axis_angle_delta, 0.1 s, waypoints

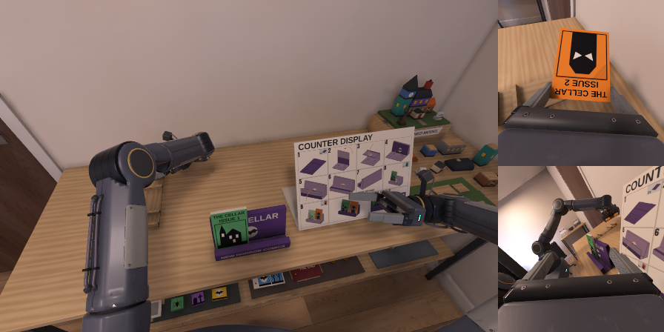R 426 -271 992, 0 100 0, 88 1 -48, 110. L 660 360 876, 17 77 -61, 98 -22 0, 105. Base. Camera 56 4 1481, 71 4 -70, 6 -100 0

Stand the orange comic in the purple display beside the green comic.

right position: -0.1 0.1 0.0; rotation: 0.32 0.80 0.51 0.7
left position: 0.4 -2.9 3.7; rotation: 0.44 0.05 -0.90 25.5; gripper: 9.8
base: 0.0 0.0 0.0
